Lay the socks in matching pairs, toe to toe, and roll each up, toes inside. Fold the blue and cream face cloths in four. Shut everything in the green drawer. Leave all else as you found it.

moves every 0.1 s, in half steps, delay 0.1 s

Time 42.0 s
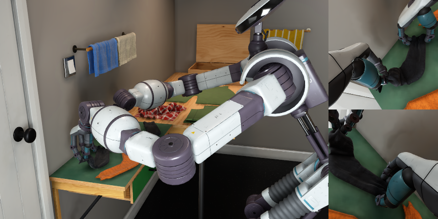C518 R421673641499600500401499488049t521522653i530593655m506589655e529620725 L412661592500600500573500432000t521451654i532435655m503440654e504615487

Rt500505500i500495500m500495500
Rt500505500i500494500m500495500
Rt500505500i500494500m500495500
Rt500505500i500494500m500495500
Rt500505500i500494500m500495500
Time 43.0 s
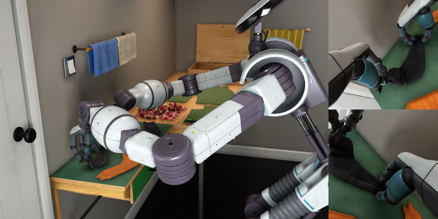C518 R421672641499600500401499488024t521533654i530580655m506575655e529621725 L412661592500600500573500432000t521451654i532435655m503440654e504615487

Rt500506500i500495500m499495500
Rt500507499i500495500m499495500
Rt500508499i500495500m500495500
Rt500509499i500495500m500494500
Ri500495500m500494500
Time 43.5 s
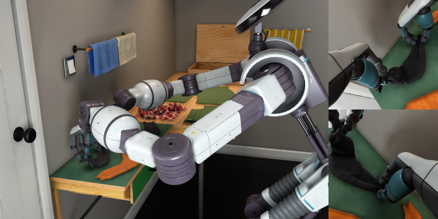C518 R421673641500600500401500487008t521540654i530571655m506566655e529620725 L412661592500600500573500432000t521451654i532435655m503440654e504615487

Rt500507500i500494500m500494500
Rt500506500i500494500
Rt500507499i500493499
Rt500509499i500493499
Rt501513496i500491497m501495497
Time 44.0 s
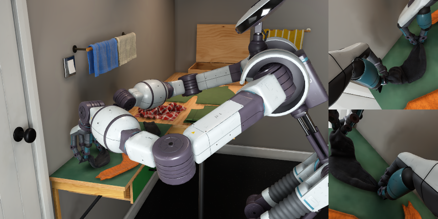C518 R421672641500600500401500487000t521544655i530566656m506562656e529620725 L412661592500600500573500432000t521451654i532435655m503440654e504615487

Rt502526491i499483493m501491495
Rt504539483i498475488m501487492
Rt504541482i498476488m501487493
hold
Rm503491495
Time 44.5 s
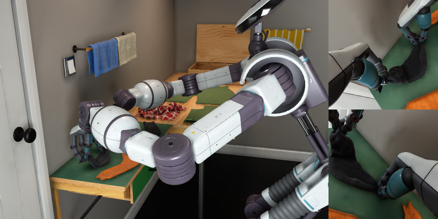C518 R421672641500600500401500488000t522546654i530564655m505559653e529620725 L412661592500600500573500432000t521451654i532435655m503440654e504615487

hold
hold
R500506500
hold
R499508498
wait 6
R500506500
hold
hold
R499502498 L500498500
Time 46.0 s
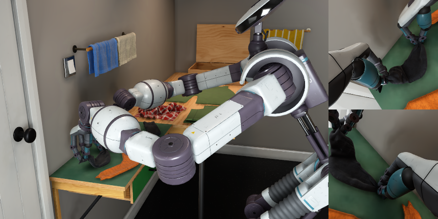C518 R421672642500600500401500487000t523545654i530564655m509560654e529620725 L412661592500600500573500432000t521451654i532435655m503440654e504615487

R501498498 L500494500
R501490498 L500488500
R502482499 L502484499
R504474499 L506480498
R504470499 L506478500
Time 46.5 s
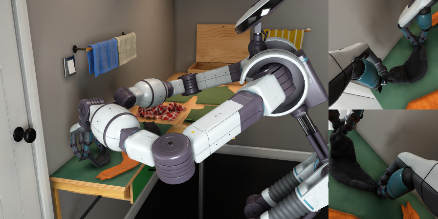C518 R421670641500600500401500488000t523545654i530564655m509560654e529620726 L412658592500600500573500432000t521451654i532435655m503440654e503614486

R506464498 L507476502
R506462498 L509478504
R506460500e493472506 L513476509
R508458500e496472509 L515474517
R509458502 L520472528
